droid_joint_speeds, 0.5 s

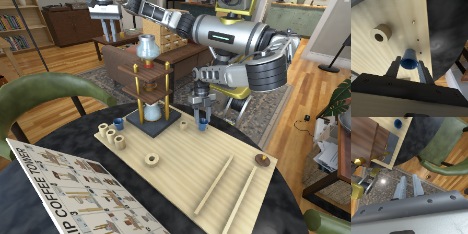R joints 127 69 -101 99 -73 112 -9, 386 -369 1104, 0 0 -100, 66 -75 0, 17. L joints 92 8 -117 124 -104 87 -1, 275 68 820, 17 30 -94, -87 48 0, 45. Torso joints 376. Base. Camera 792 312 1296, -61 -47 -64, -64 77 4

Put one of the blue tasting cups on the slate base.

[0.00, 0.00, 0.00, 0.00, 0.00, 0.00, 0.00, 0.84, 0.20, -0.43, 0.40, -0.33, 0.35, 0.16, -0.41, 0.67, 0.000, 0.000, 0.000, 0.000]
